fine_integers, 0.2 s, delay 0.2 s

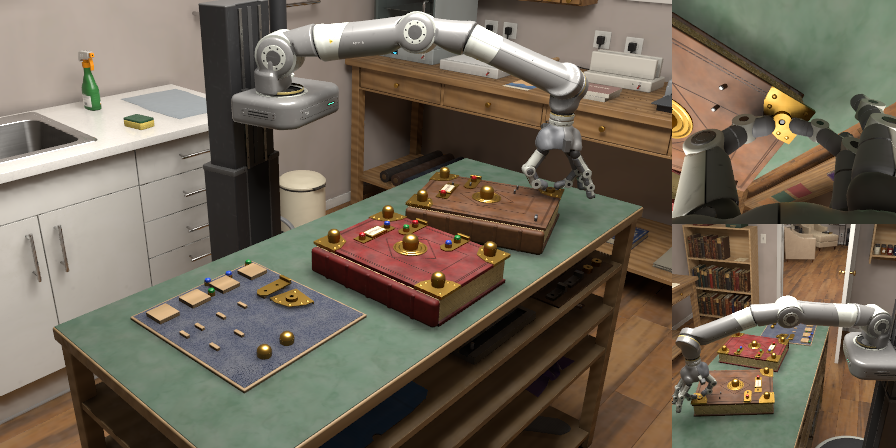R 800 178 949, -1 -1 -100, 82 57 -1, 16, tips 0 -23 159, 30 95 176, 0 17 161, -30 96 176. Base. Camera 1200 -1557 1616, -48 77 -42, 85 53 0
80041,17783,94870,-14568,-27815,143,1647,0,-2310,15889,3034,9501,17556,0,1667,16056,-3034,9563,17622,0,0,0

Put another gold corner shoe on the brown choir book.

80067,17797,94202,-14566,-27822,130,170,0,-1160,15236,3034,9574,17544,0,-75,15099,-3034,9615,17573,-1,0,-1
